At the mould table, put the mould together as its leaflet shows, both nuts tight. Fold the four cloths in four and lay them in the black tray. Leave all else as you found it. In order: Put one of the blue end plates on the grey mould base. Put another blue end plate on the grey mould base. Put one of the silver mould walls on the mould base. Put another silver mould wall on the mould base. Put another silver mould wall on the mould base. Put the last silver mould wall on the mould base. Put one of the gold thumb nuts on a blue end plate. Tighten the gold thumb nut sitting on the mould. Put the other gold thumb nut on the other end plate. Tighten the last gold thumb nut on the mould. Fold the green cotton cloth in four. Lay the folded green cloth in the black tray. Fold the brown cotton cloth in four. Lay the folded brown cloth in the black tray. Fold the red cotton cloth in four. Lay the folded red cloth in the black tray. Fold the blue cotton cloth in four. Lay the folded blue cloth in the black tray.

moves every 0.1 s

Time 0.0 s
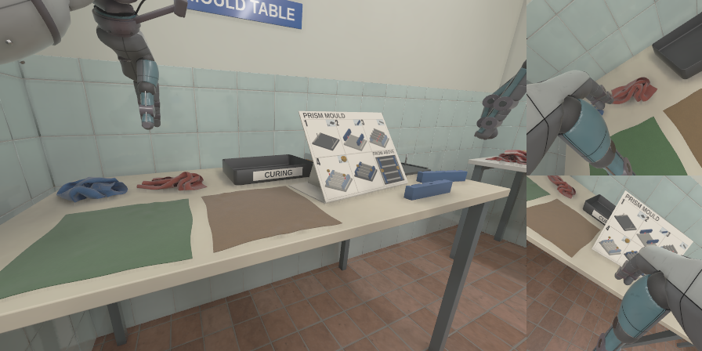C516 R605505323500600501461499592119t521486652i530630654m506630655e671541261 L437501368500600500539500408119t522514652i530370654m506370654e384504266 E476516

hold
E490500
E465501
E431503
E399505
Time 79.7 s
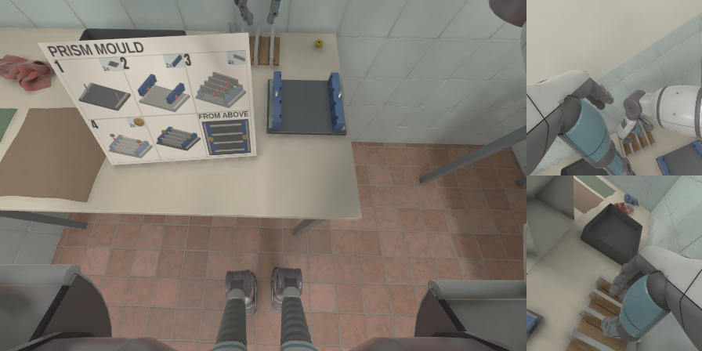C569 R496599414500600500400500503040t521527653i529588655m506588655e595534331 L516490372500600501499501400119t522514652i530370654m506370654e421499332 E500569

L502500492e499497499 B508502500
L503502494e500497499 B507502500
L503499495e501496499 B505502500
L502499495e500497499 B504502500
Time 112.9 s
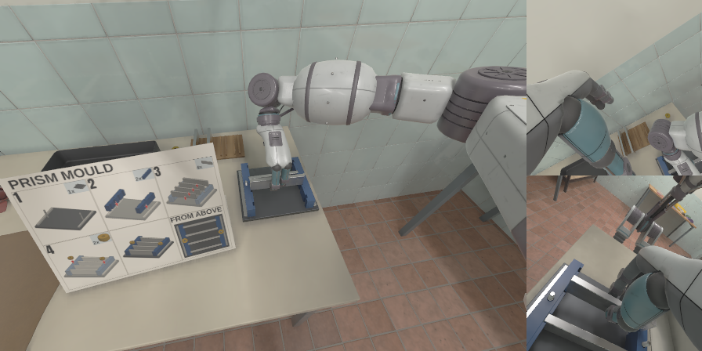C549 R509621351497600497514497401006t522546653i530572654m506573654e602550334 L491496364500600501519501402119t522514652i530370654m506370654e403503309 E489549

R500500499
R501501500500500502500
R501501500
R502500500
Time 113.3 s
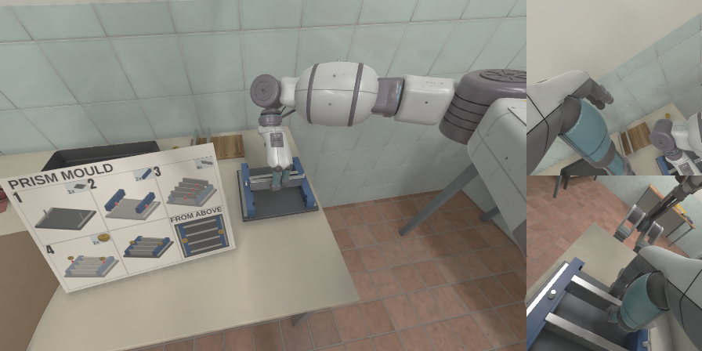C549 R510622351495600497514498401006t522546653i530572654m506573654e603551333 L491496364500600501519501402119t522514652i530370654m506370654e403503309 E489549

R502499500
R502498500
R501498499500500499500e499496501
R500499499e497496502
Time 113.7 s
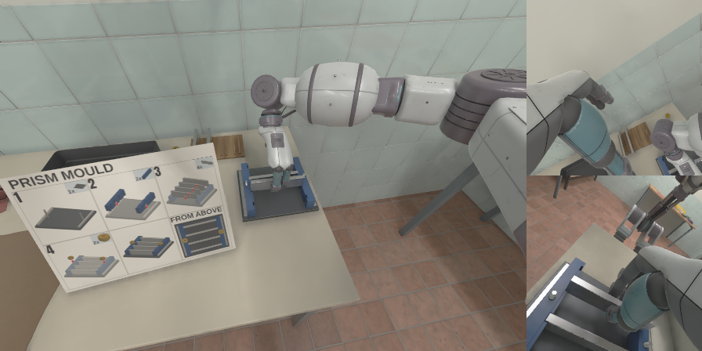C549 R510622351495600497514498401006t521545653i530571654m506573654e603550333 L491496364500600501519501402119t522514652i530370654m506370654e403503309 E489549

R499501500500500498500
R499503500500500497500
R499503500500500497500
R499501499500500498500
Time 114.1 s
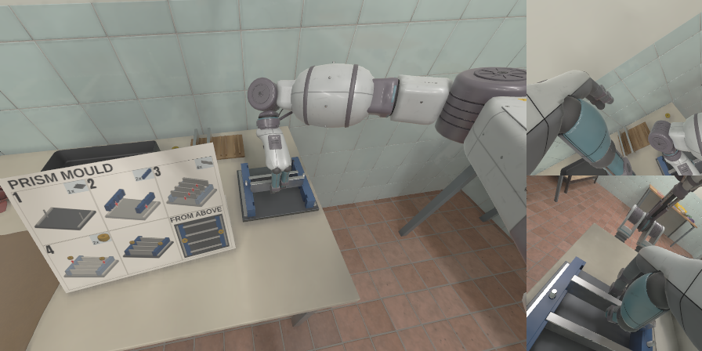C549 R510624351499600497514497401006t521545653i530571654m506573654e601550334 L491496364500600501519501402119t522514652i530370654m506370654e404503308 E489549

hold
hold
R500498500
hold
R500499500
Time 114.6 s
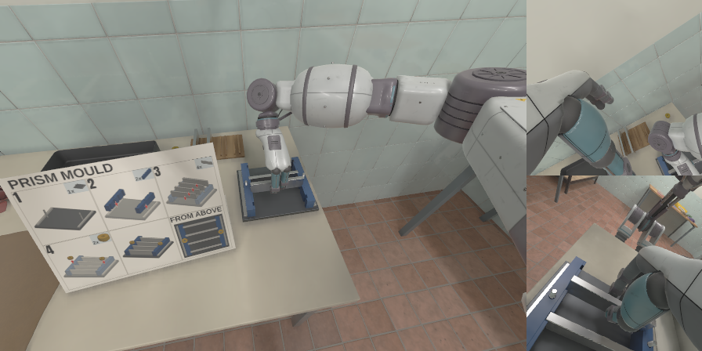C549 R510624351499600497514497401006t521545653i530571654m506573654e600550334 L491496364500600501519501402119t522514652i530370654m506370654e403503308 E489549

R500501500501500499500
R500503500
R500505499
R500506499
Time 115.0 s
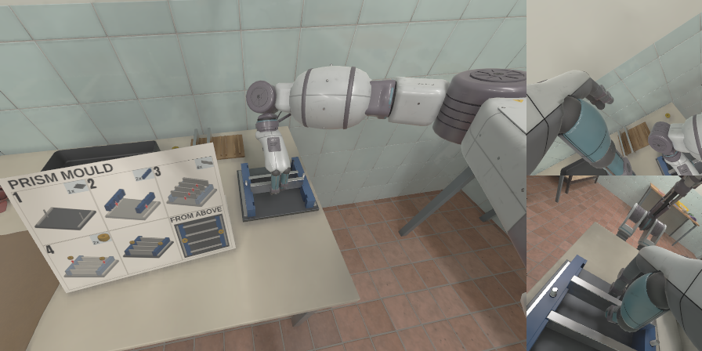C549 R510626351500600498514498401006t521545653i530571654m506573654e600551334 L491496364500600501519501402119t522514652i530370654m506370654e403503309 E489549

R500507499
R500506500
R500506500
R500505500
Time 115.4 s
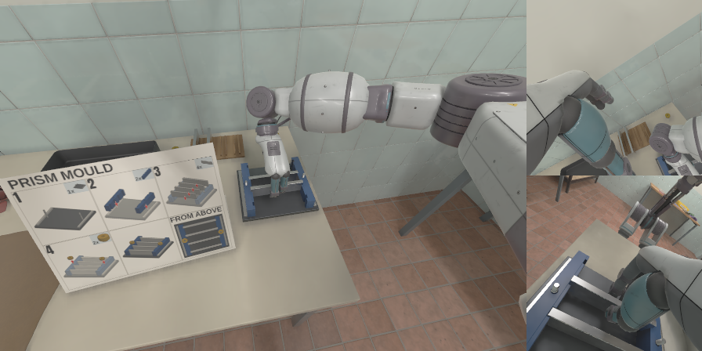C549 R510630351500600497514497401006t521545653i530571654m506573654e600553334 L491496364500600501519501402119t522514652i530370654m506370654e403503308 E489549

R500505500
R500503500e498499501
R500502500e499498501
R500500500e500499500
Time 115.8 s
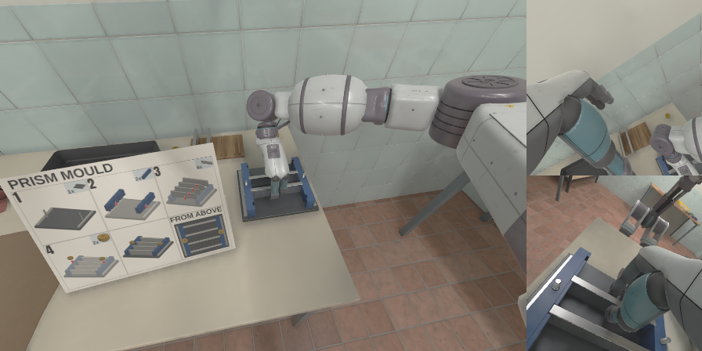C549 R509632351500600498514498401006t521545653i530571654m506573654e599554334 L491496364500600501519501402119t522514652i530370654m506370654e403503308 E489549

hold
hold
R500499499
hold
R500501500t502519493i499487495m500493496
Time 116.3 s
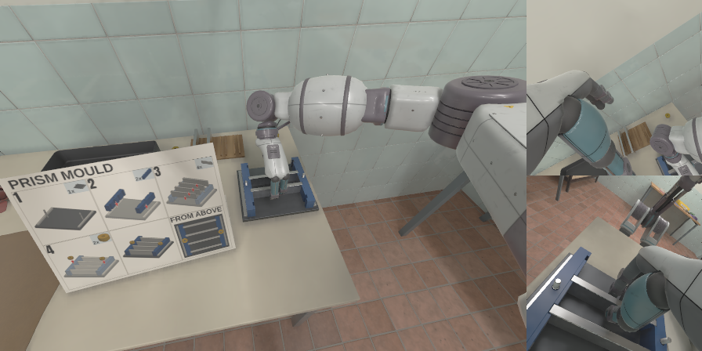C549 R509632351500600498514498401006t521545653i530571654m506573654e599554334 L491496364500600501519501402119t522514652i530370654m506370654e403503309 E489549

Rt501506498i500496499m500497499
Rt500499500i500501500m500501500
hold
Rt500499500i500501500m500501500
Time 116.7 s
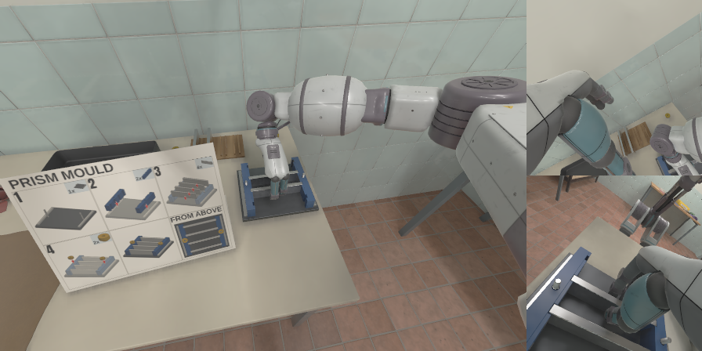C549 R509632351500600498514498401010t521544653i531573655m506574654e599554334 L491496364500600501519501402119t522514652i530370654m506370654e403503309 E489549

Rm500501500
Rt500497500i500503500m500503500
Rt500492500i500507500m500507500
Rm500506500
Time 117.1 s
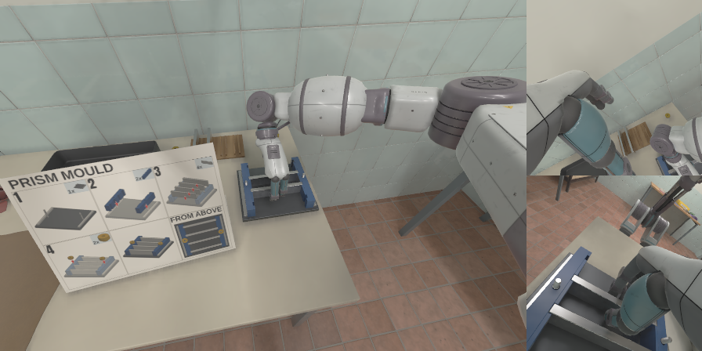C549 R509632351500600498514498401020t521539653i531578655m506579654e599554334 L491496364500600501519501402119t522514652i530370654m506370654e403503309 E489549

Rt500495500i499504500m500503500
hold
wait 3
R500490500
R500480500
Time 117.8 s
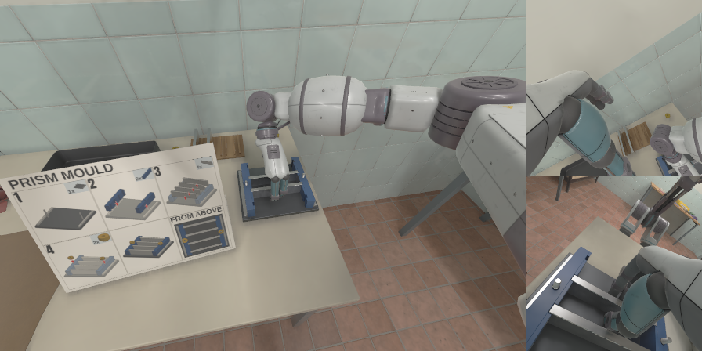C549 R510631351500600497514498401025t521536653i530580655m506581654e599554334 L491496364500600501519501402119t522514652i530370654m506370654e403503309 E489549

R500470500e503484501
R499467501e502482501
R493470506500504500500e498485502
R488478512500509500500e494491503
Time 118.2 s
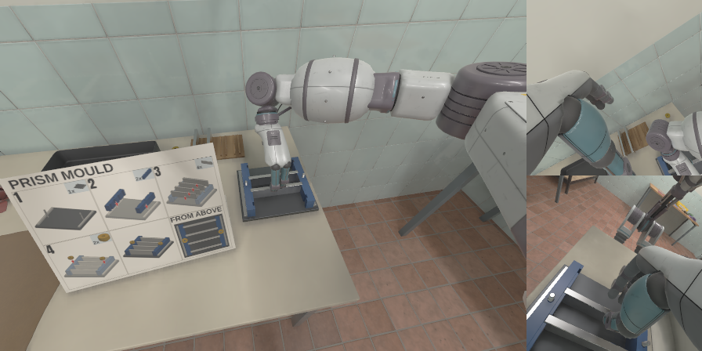C549 R509619352500600498512498401025t521536653i530580655m506581654e600548335 L491496364500600501519501402119t522514652i530370654m506370654e403503309 E489549

R482490517500514500500e489497505
R480496522500516500500
R478498523500517500500
R478498523501517500500
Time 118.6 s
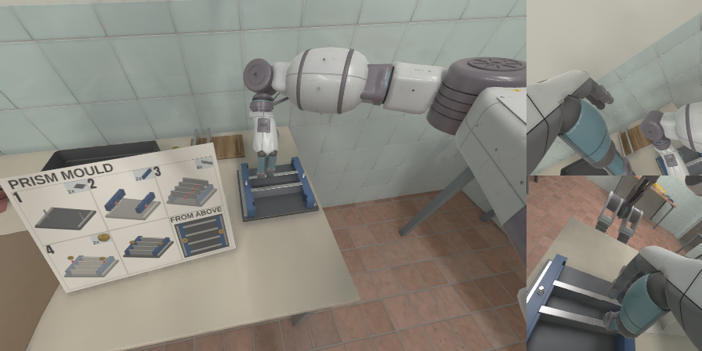C549 R501616360500600498491498400025t521536653i530580655m506581654e595547336 L491496364500600501519501402119t522514652i530370654m506370654e403503309 E489549

R478498522501517500500
R478498522501517500500e488499504
R478498522501518500500e488497504
R478498523501518500500e488498504
